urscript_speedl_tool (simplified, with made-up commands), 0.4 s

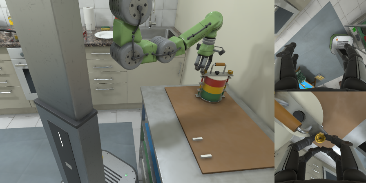R 367 441 891, 0 100 0, -66 0 -75, 20, tips 18 -18 146, 18 19 146, -18 8 142, -18 -6 142. L -450 434 1237, 0 100 0, 83 0 -55, 126, tips 18 74 147, 18 -74 147, -18 -74 147, -18 74 147. Base. Camera 629, 2 56 83, 100 -3 0

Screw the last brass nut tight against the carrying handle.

right: speedl(in_tool([0.002, -0.016, 0.001, 0.01, -0.01, 0.82]), a=5)
right: rq_move(244)
right: set_thumb([0.000, 0.000, 0.000])
right: set_index([0.000, 0.000, 0.000])
right: set_middle([0.000, 0.000, 0.000])
right: set_ring([0.000, 0.000, 0.000])
left: speedl(in_tool([0.000, 0.000, 0.000, 0.00, 0.00, 0.00]), a=5)
left: rq_move(0)
left: set_thumb([0.000, 0.000, 0.000])
left: set_index([0.000, 0.000, 0.000])
left: set_middle([0.000, 0.000, 0.000])
left: set_ring([0.000, 0.000, 0.000])
set_base([0.000, 0.000, 0.000])
